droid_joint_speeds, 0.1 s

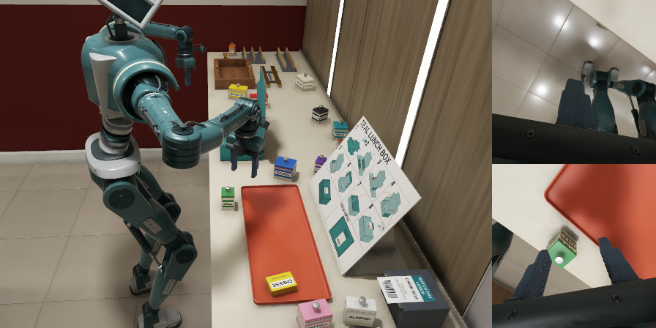R joints 63 92 -70 132 86 -85 4, 296 -360 955, -2 0 -100, 60 -80 -1, 61. L joints 80 85 -82 131 87 -88 46, 321 332 970, 1 0 -100, 0 -100 0, 0. Torso joints 418. Base. Camera -124 -1308 1678, 34 76 -56, 92 -40 2

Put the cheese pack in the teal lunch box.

[0.20, 0.61, -0.31, -0.49, 0.21, 0.16, -0.48, 0.45, 0.03, -0.01, 0.02, 0.00, 0.03, -0.04, 0.00, 1.00, -0.012, 0.000, 0.000, 0.00]
